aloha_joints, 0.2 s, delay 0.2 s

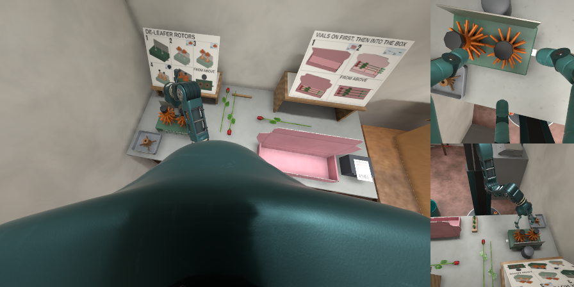R joints -13 20 115 29 -85 141, 538 164 283, 32 12 -94, -49 -83 -27, 90, tips 0 -53 153, 46 27 152, -46 27 153. Torso joints 794. Base. Camera 87 -1 863, 38 -1 -93, -2 -100 0
[-0.222, 0.347, 2.016, 0.507, -1.480, 2.469, 0.61, 0.000, -0.053, 0.153, 0.046, 0.027, 0.152, -0.046, 0.027, 0.153, 0.794, 0.000, 0.000, 0.000]

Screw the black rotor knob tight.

done
